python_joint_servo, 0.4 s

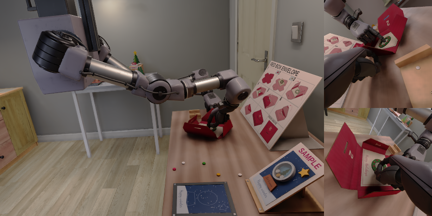R joints 54 -15 38 24 -99 -95, 591 -39 15, -1 -8 -100, -36 93 -7, 0, tips 33 78 95, 26 110 121, 5 40 64, -11 38 58, -27 37 54. L joints 40 2 60 50 -89 -84, 620 143 -4, 13 -20 -97, -9 97 -21, 0, tips 33 -78 94, 26 -110 121, 5 -40 64, -11 -37 59, -27 -36 55. Torso joints 490. Base. Camera 315 -911 456, 3 94 -33, 99 -7 -10
right.servo_j([0.949, -0.265, 0.655, 0.418, -1.729, -1.656])
right.gripper.move(0.000)
right.move_thumb(0.033, 0.078, 0.095)
right.move_index(0.026, 0.110, 0.121)
right.move_middle(0.005, 0.040, 0.064)
right.move_ring(-0.011, 0.038, 0.058)
right.move_little(-0.027, 0.037, 0.054)
left.servo_j([0.690, 0.037, 1.056, 0.872, -1.548, -1.459])
left.gripper.move(0.000)
left.move_thumb(0.033, -0.078, 0.094)
left.move_index(0.026, -0.110, 0.121)
left.move_middle(0.005, -0.040, 0.064)
left.move_ring(-0.011, -0.037, 0.059)
left.move_little(-0.027, -0.036, 0.055)
torso.move(0.490)
base.move(0.000, 0.000, 0.000)

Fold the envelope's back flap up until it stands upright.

right.servo_j([0.908, -0.283, 0.688, 0.344, -1.713, -1.651])
right.move_index(0.025, 0.097, 0.125)
left.servo_j([0.659, 0.028, 1.115, 0.862, -1.564, -1.434])
left.move_middle(0.005, -0.041, 0.064)
left.move_little(-0.027, -0.037, 0.055)
torso.move(0.489)
